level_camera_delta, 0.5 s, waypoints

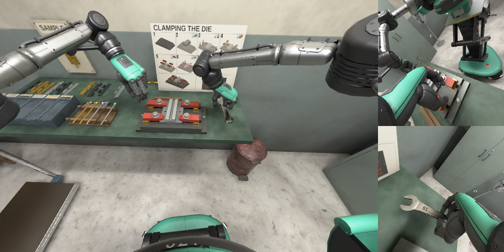R 154 370 419, 0 100 0, 100 0 -2, 6, tips 17 31 107, 18 60 108, 6 44 67, -10 41 60, -22 41 55. L -196 295 396, 1 100 1, -83 0 56, 27, tips 15 -26 124, 23 -67 126, 6 -68 125, -10 -40 66, -21 -39 59. Base. Camera 428, 1 76 65, 100 -1 0

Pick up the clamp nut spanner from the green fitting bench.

R400470478500498500494t501509494i502491496m500500497r500501497l500501497 L500500500500500500501t500500500i500500500m500501501r500500500l501500499 B501500500
